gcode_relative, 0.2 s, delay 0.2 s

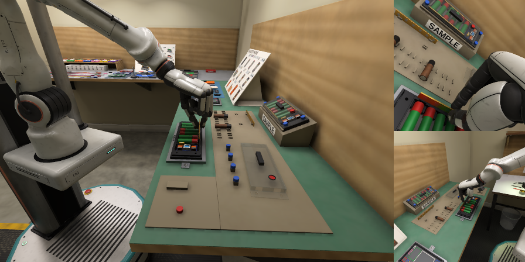R 551 186 880, 14 -2 -99, 95 27 13, 0, tips 22 56 177, 23 76 179, 9 63 94, -14 59 84, -31 58 76. Base. Camera 749 -343 1143, -32 83 -46, 93 37 1

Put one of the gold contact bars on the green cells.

G91 G1 X-0.4 Y0.1 Z-4.0 A-0.1 B-0.2 C0.2 S0.0
